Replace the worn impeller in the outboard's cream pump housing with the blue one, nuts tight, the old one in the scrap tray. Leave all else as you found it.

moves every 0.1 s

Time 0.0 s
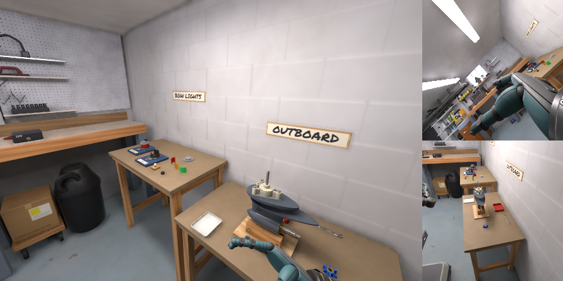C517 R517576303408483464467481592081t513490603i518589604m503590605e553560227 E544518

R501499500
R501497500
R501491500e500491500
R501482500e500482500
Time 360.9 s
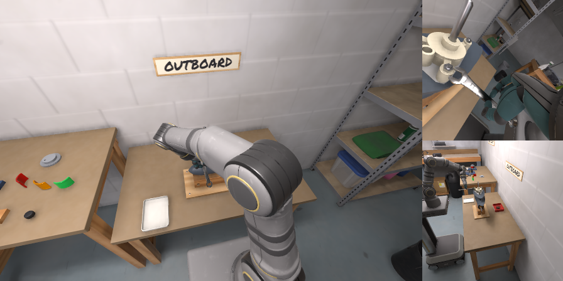C544 R496630347500600499598500520004t515526593i516547591m506538553e520554286 E488544

hold
hold
R502499498
R505498497
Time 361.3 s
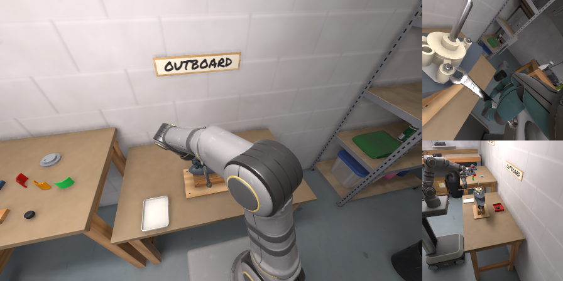C544 R496630347500600499598500520004t515526593i516546591m506538553e520554286 E488544

R514498497500502500500
R525498500500503500500
R539499507500505499500t500508496i501496499
R550501513501507500500t500502499i499504502m499499510
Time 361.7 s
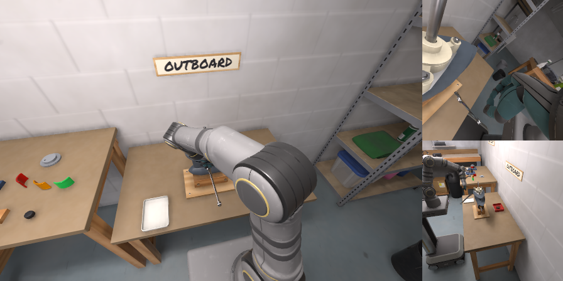C544 R505630347500600499599500516000t515532590i516543589m506538553e523553284 E488544

R558503517501509500500i499505503
R552503516500508500500
R533502510500505499500m500500502
R514501505m500500501
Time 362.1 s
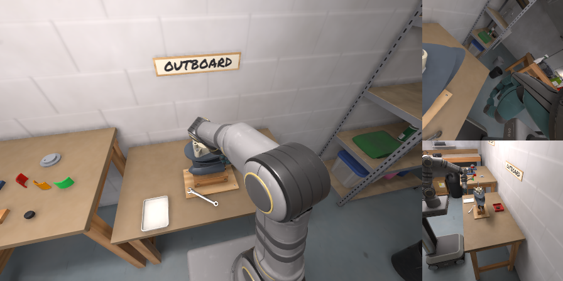C544 R520631352500600500600500508000t515532590i515548592m505537562e526552283 E488544

hold
hold
hold
hold
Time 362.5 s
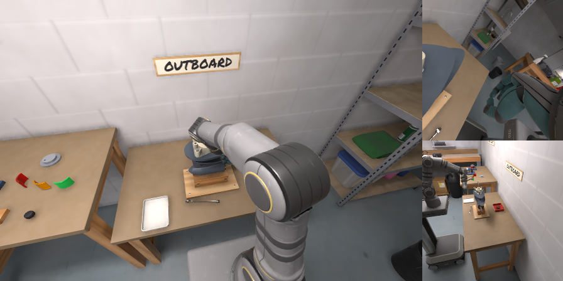C544 R521631352501600500600499508000t515532590i515548592m505536562e527552284 E488544

hold
hold
hold
hold
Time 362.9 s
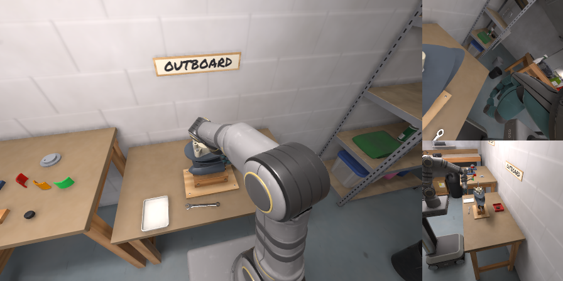C544 R521631352501600500600499508000t515532590i515548592m505536562e527552284 E488544

B498497500
B493488500
B486474500
B480461500
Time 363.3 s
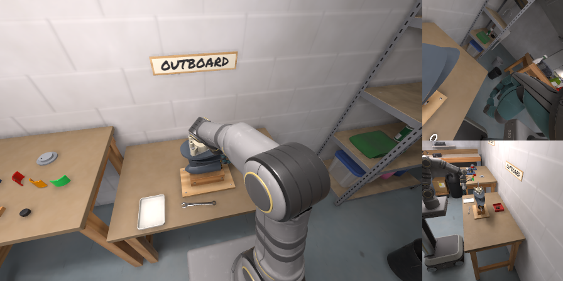C544 R521631352501600500600499508000t515532590i515548592m505536562e525552284 E488544

B475453500
B472449499
B471448499
B473451500
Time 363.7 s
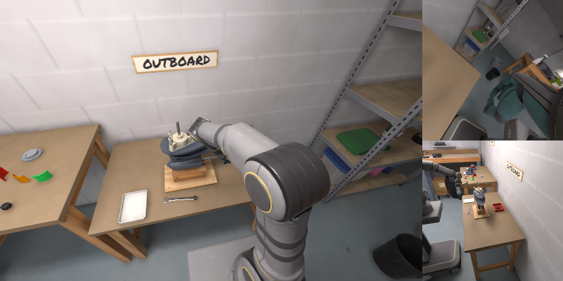C544 R521631352501600500600499508000t515532590i515548592m505536562e523552285 E488544

B478459500
B484470500
B491484500
hold
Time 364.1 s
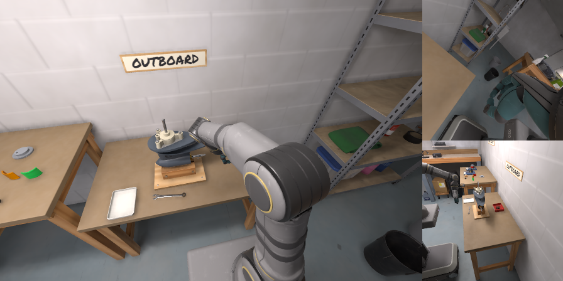C544 R520631352500600500600500508000t515532590i515548592m505536562e525552284 E488544

hold
hold
hold
hold
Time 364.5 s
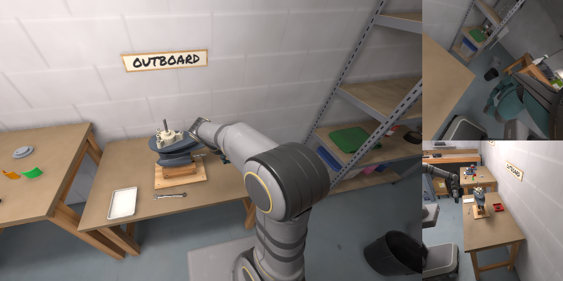C544 R521631352501600500600499508000t515532590i515548592m505536562e526552284 E488544

R496504501500497500500t500494501i499506500
R490509501500494500500t499489501i498511500
R481518502500488500500t499489501
R474524502500483501500
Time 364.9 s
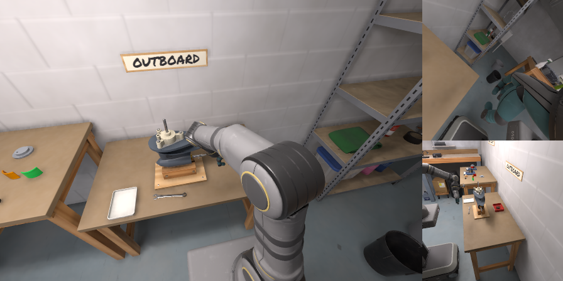C544 R516635353501600500599499517012t514522591i514558592m505537563e526552284 E488544

R468529503500480501500t500497500
R466531503500478501500
R465531503500478501500
R465532503500478501500
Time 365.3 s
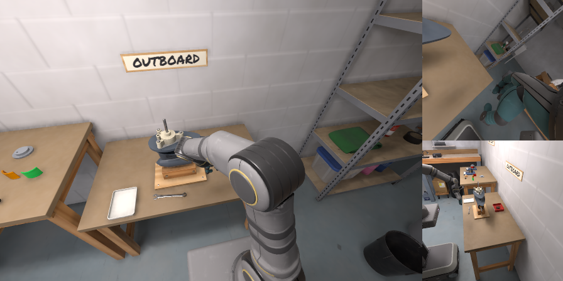C544 R505646353500600500591500541015t514520591i514559592m505537563e522554288 E488544

R465532503500478500500
R465532503500478500500
R465531503500478500500
R465531503500478501500
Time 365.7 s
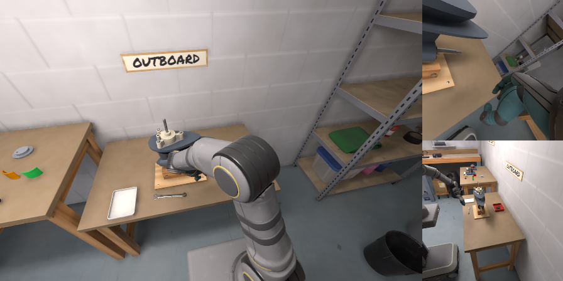C544 R492657354501600500577500564015t514520591i514559592m505537563e516558293 E488544

R466531503500478501500
R466532502500478501500
R466532502500477500500
R466532503500478501500
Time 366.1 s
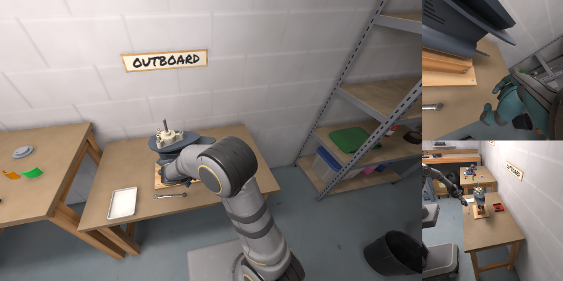C544 R478669355501600500554500584015t514520591i514559592m505537563e507564299 E488544

R465531503500478501500
R466531503500478501500
R465531503500478500500
R466531503500478500500
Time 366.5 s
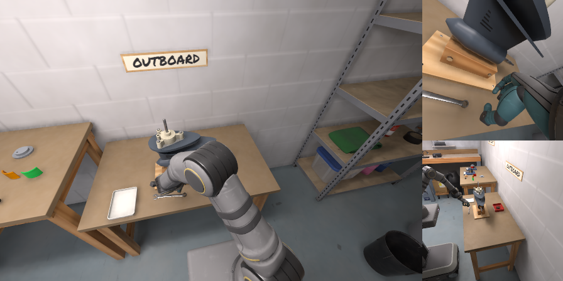C544 R467679356501600500533500594015t514520591i514559592m505537563e501570301 E488544

R466531503500478501500
R466531503500478501500
R466531503500478501500
R468530503500479501500
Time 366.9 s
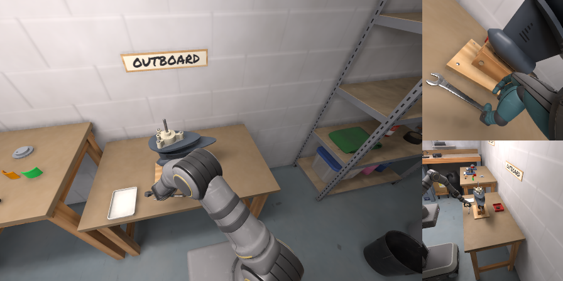C544 R455690357501600499507501600015t514520591i514559592m505537563e495578304 E488544

R474524502500483501500
R481517501500488501500
R490508501501493500500
R496503501
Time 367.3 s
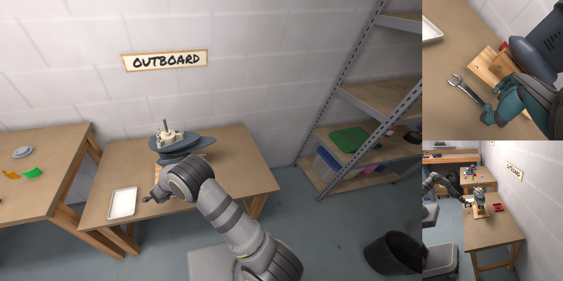C544 R449696357501600500493500600015t514520591i514559592m505537563e491585306 E488544

hold
R501500501500500501500
hold
hold
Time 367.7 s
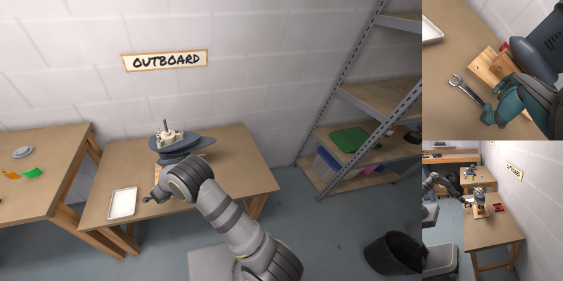C544 R449696357500600500493500600015t514520591i514559592m505537563e490585306 E488544

hold
R500502500
R499506501
R497512501
R497516502500501500500
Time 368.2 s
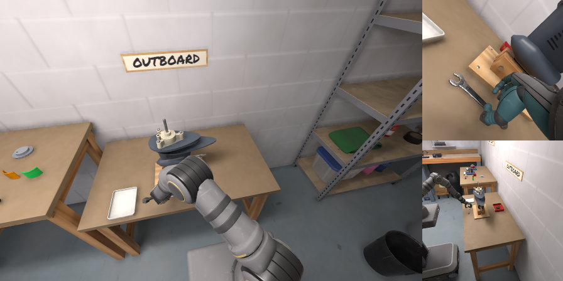C544 R448698357500600500493500600015t514520591i514559592m505537563e489587306 E488544

R497518501
R498517501
R499515500e497513504
R500512500
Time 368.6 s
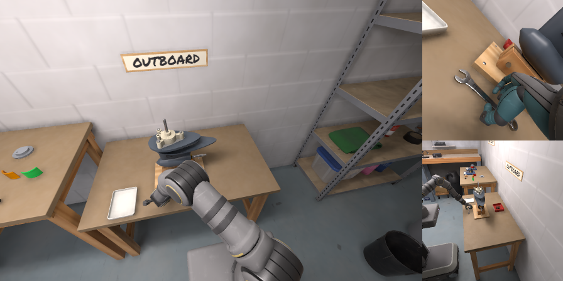C544 R447705358500600500494500600015t514520591i514559592m505537563e487592307 E488544

R501508500
R501504500
R501502500
hold
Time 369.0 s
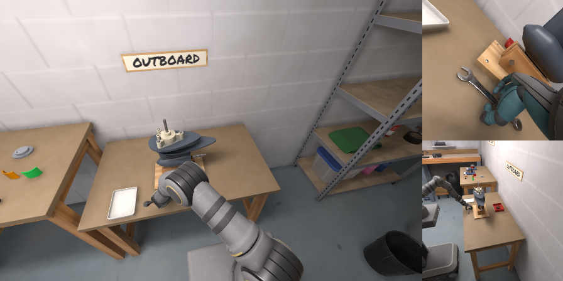C544 R447706358500600500494500600015t514520591i514559591m505537563e487594308 E488544

hold
Rt500503499i500497500
Rt501506499i501495500
hold
Rt500503500i500495500
Ri500496500
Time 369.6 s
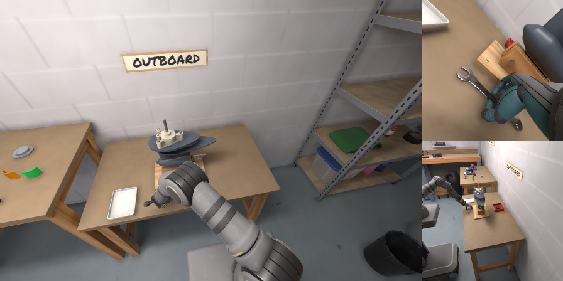C544 R447707358500600500494500600007t515525590i515554591m505537563e487594308 E488544

Ri500496501
Rt500501500i501496501
Rt500503500i500496501
hold
Rt500499500i500499500
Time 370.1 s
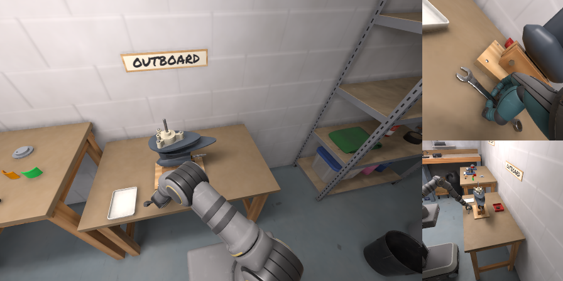C544 R447706358500600500494500600004t515527591i515550592m505536563e487594308 E488544

Rt500502498i500498498m500500498
Rt501503498i501496498m500500497
hold
Rt501504499m500500497
Rt500504499i500496499m500500497
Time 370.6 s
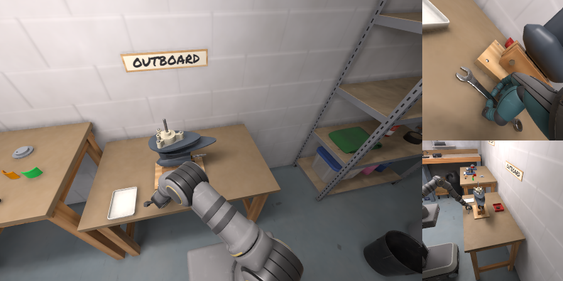C544 R447707358500600500494500600003t515527590i516549591m505537559e487594308 E488544

R501499500
R501498500m500500497
R501495501
R501493501
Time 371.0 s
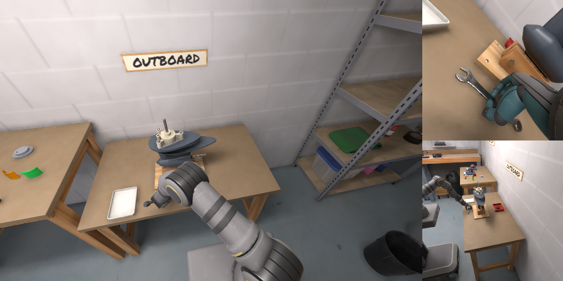C544 R447706357500600500494500600003t515527590i515548591m505537556e487593308 E488544

R500489501m500500498
R500487500
R501483500
R501481500
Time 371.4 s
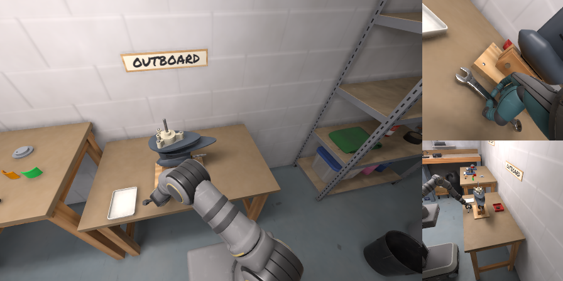C544 R447702357500600500494500600003t515527590i515548591m505537554e488590307 E488544

R501482501
R500486501
R501492500
hold
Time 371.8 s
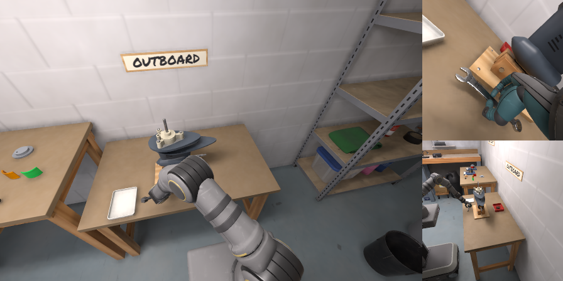C544 R447697358500600500494500600003t515527590i515548591m505537554e490586306 E488544

hold
hold
R508497501500503500500
R517493500500507500500
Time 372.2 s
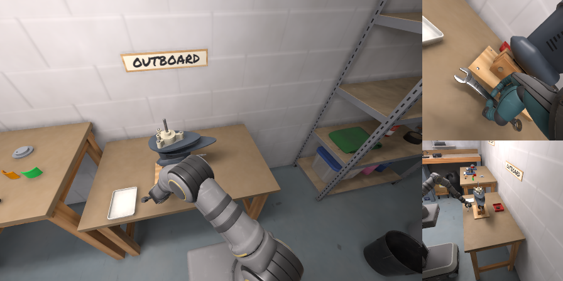C544 R449697358500600500495500600002t515527590i515548591m505537554e490586306 E488544

R533488500500513500500
R545484500500517500500t501505498i501496498m500501500
R553482500500520500500
R557481500500522500500
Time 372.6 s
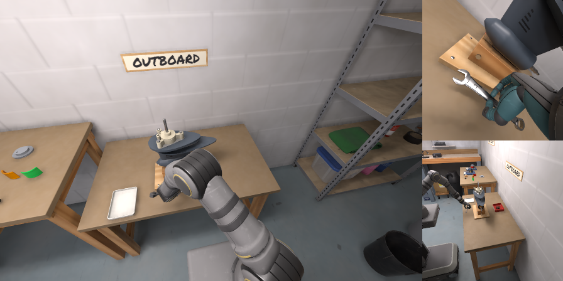C544 R463691358500600500516500599003t515527591i516547591m505537554e494579305 E488544

R558480500500523500500
R557480501500523499500t500506497i500497499m500500499
R556481504500523499500
R554482507500522499500
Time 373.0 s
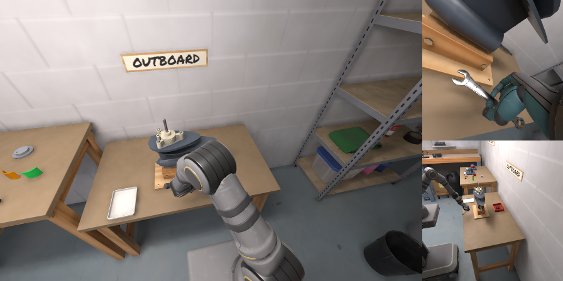C544 R483685358500600501542500591003t514527591i516547591m505537553e501571304 E488544

R552483510499522500500
R551484513499522500500
R551484514500523500500
R550484514500523500500
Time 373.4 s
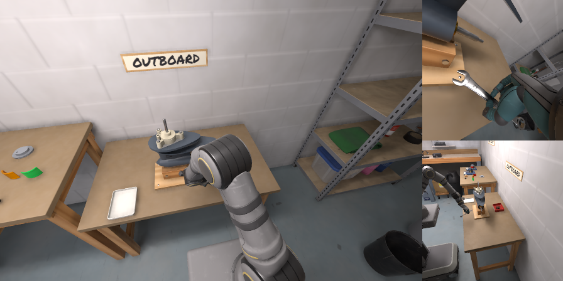C544 R503679363500600500567500574002t514527591i516547591m505537553e510567304 E488544

R550484514500523500500
R550484514500522500500
R550484514500522500500
R550483514500522499500e521497506
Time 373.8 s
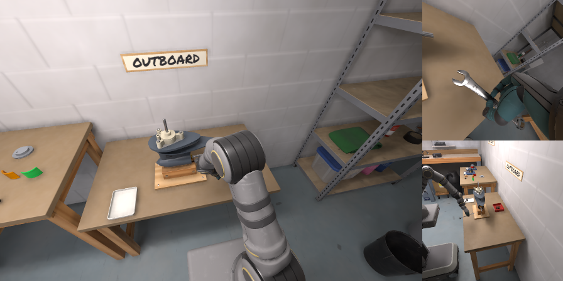C544 R518674367500600500583500556002t514527591i516547591m505537553e515565305 E488544

R550483514500522499500
R550483514500522500500
R550484514500522500500
R550484514500523500500
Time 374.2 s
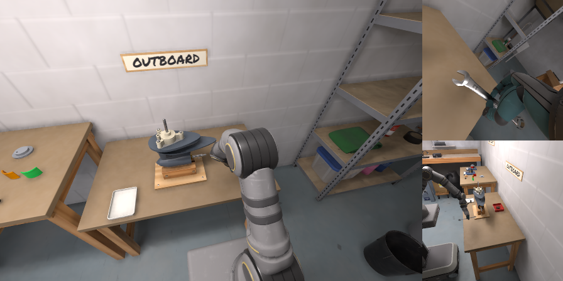C544 R535668372500600500595500532002t514527591i516547591m505537553e522565308 E488544

R549484514500522500500
R546485513500521500500
R538488511500517499500
R528491508500512499500
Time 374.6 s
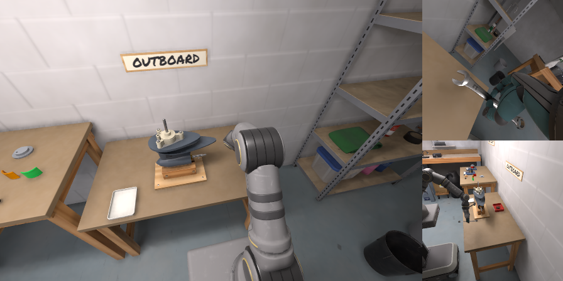C544 R550663377500600500600500508002t514527591i516547591m505537553e526566311 E488544

R516494504500507500500
hold
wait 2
R500500501
hold
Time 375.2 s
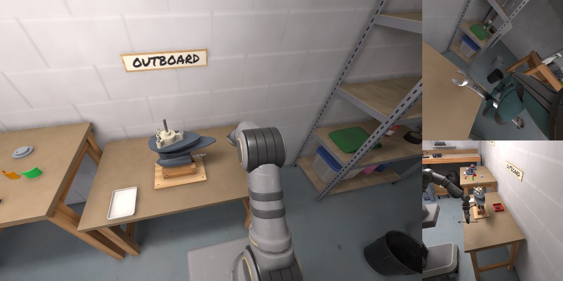C544 R553662377500600500600500504002t514527591i516547591m505537553e528567312 E488544

B502501500
B510503500
B521507500
Rt502506497i500497500 B532511500
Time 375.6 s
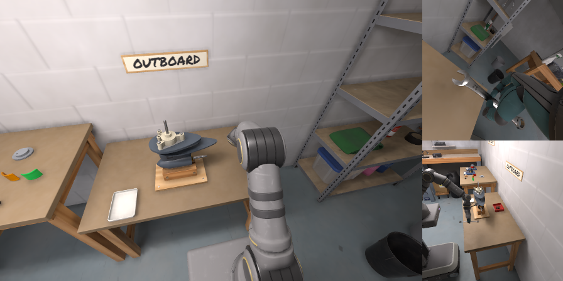C544 R553662378500600500600500504002t514527591i516547591m505537553e527567313 E488544

B541514500
B549516501
B556518501
B561520500
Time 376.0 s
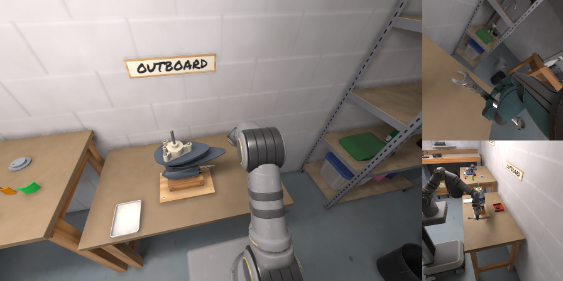C544 R553662378500600500600500504003t515527591i515548592m505537553e527567312 E488544

B564521500
B564521500
B563520501
B560519500
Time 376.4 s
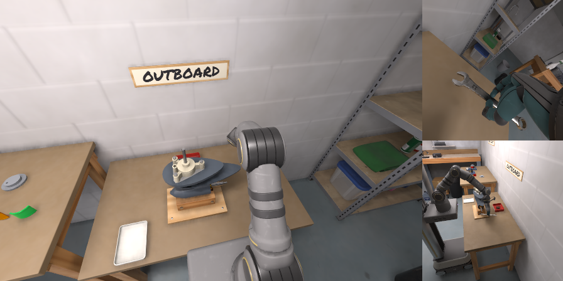C544 R553662378500600500600500504003t515527591i515548592m505537553e528567312 E488544

B555518500
B548516500
B540513501
B530510500
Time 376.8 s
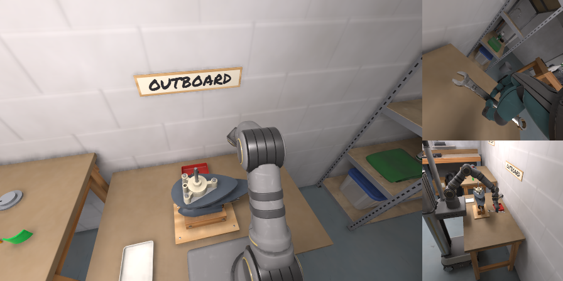C544 R553662377500600500600500504003t515527591i515548592m505537553e528567311 E488544

B520506500
B509503500
hold
hold
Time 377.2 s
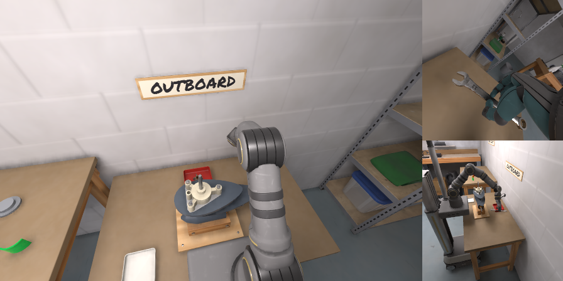C544 R553662377500600500600500504003t515527591i515548592m505537553e528567312 E488544

hold
hold
R503505502500503500500
R506511502500506500500
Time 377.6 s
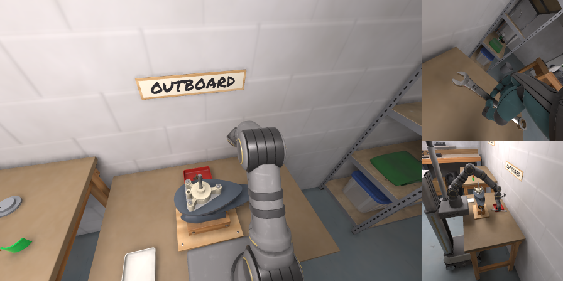C544 R553663378500600500600500503003t515527591i515548592m505537553e528567312 E488544

R512521504500511500500
R517529506500516500500
R522536507500520500500
R525540506500521500500
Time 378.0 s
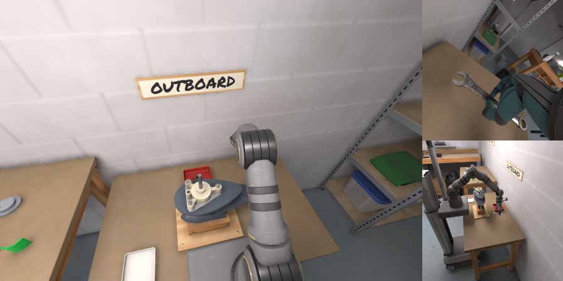C544 R558672380500600500599500486003t515527591i515548592m505537553e528575320 E488544

R526542505500521500500
R526542504500521500500
R526541504501521500500
R524539504501520500500
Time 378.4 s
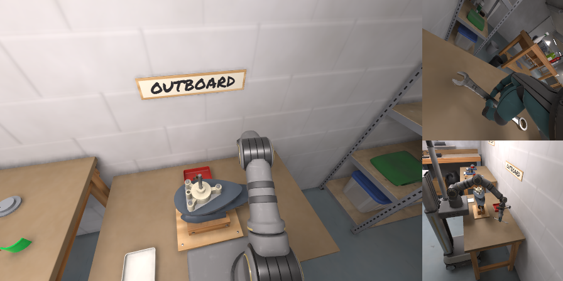C544 R567687381500600499592500461003t515527591i515548592m505537553e532591328 E488544

R520531504501517500500
R515523503500512500500
R508512502500507500500
Rt500506497i501496497
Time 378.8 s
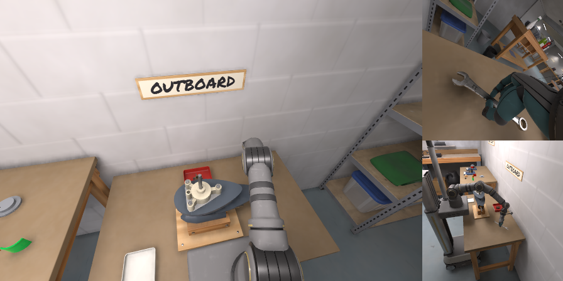C544 R573696382500600500584500446003t515527591i515548592m505537553e537603332 E488544

hold
hold
hold
hold
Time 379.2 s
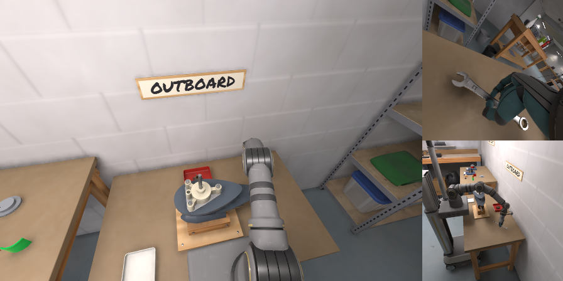C544 R573696382500600500584500446002t514527591i516547591m505537553e537603332 E488544

hold
R500499499
hold
hold
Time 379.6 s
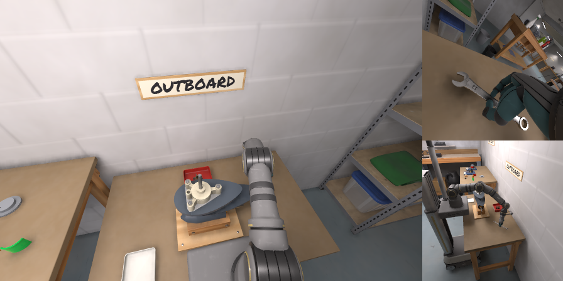C544 R573696382500600500584500446002t514527591i516547591m505537553e537603332 E488544

hold
R500502500
R500506500
R500512500
R500516500
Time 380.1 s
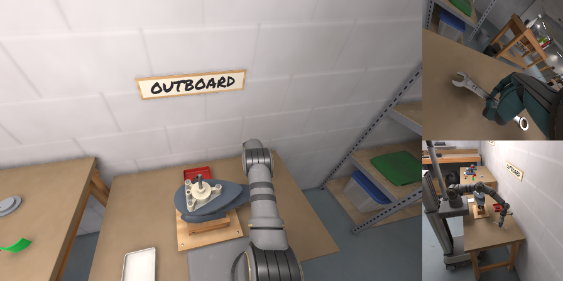C544 R573698382500600500584500446002t514527591i516547591m505537553e537604332 E488544

R500518500
R500518500
R500515500
R501512500
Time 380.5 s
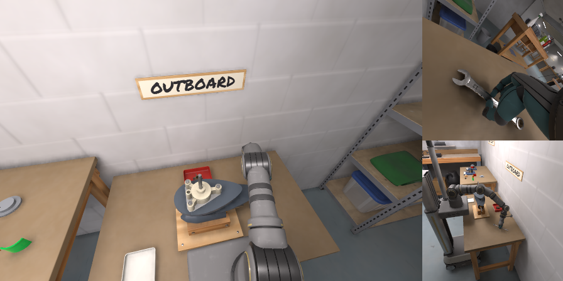C544 R573704382500600500584500446002t514527591i516547591m505537553e537610333 E488544

R501507500t501506497i500497500
R500505500
R500503500
hold
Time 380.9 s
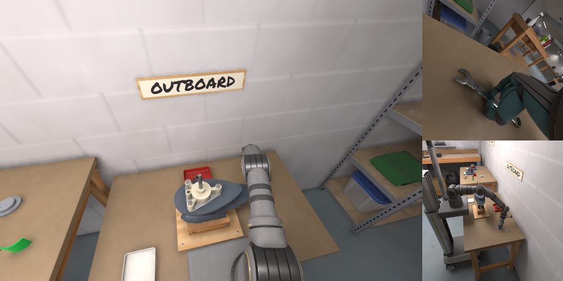C544 R573706383500600500584500446002t514528589i515549592m505537553e537612333 E488544

Ri501495497
hold
hold
R500500500
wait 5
Rt502504499i501494497
hold
Rt501503499i501496498
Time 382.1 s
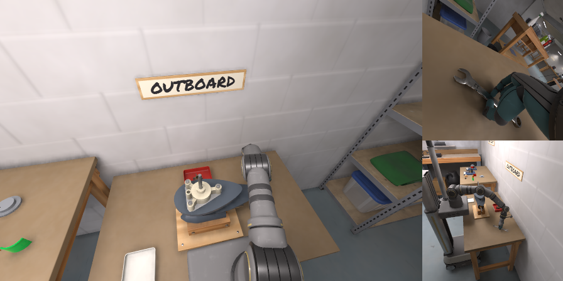C544 R573706382500600500584500446003t514528590i515549592m505537553e537612333 E488544

Rt500501500i500499500
Rt500499500i500501500
Rt500498500i500502500
Rt500497500i500502500
Rt500497500i500503500
